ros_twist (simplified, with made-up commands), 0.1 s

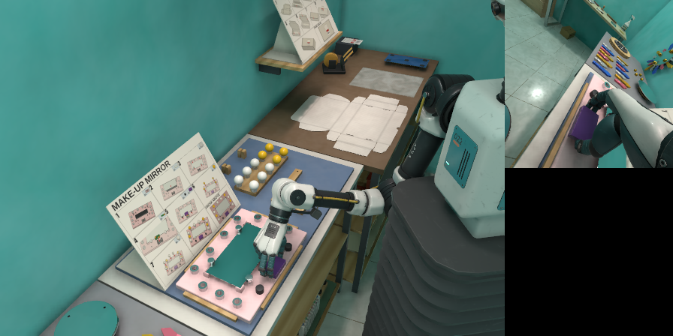R 435 -153 54, 0 2 -100, 61 80 2, 58, tips 15 10 124, 24 82 125, 6 83 125, -10 42 57, -22 42 52. Base. Camera 574 660 1024, -8 -80 -60, -99 13 -3

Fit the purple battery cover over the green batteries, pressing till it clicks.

twist: {linear: {x: -0.010, y: 0.001, z: -0.033}, angular: {x: 0.00, y: 0.00, z: 0.00}}
gripper: {position: 0.043}
thumb: {thumb_x: 0.000, thumb_y: 0.000, thumb_z: 0.000}
index: {index_x: 0.000, index_y: 0.000, index_z: 0.000}
middle: {middle_x: 0.000, middle_y: 0.000, middle_z: 0.000}
ring: {ring_x: 0.000, ring_y: 0.000, ring_z: 0.000}
little: {little_x: 0.000, little_y: 0.000, little_z: 0.000}
cmd_vel: {linear: {x: 0.000, y: 0.000}, angular: {z: 0.00}}
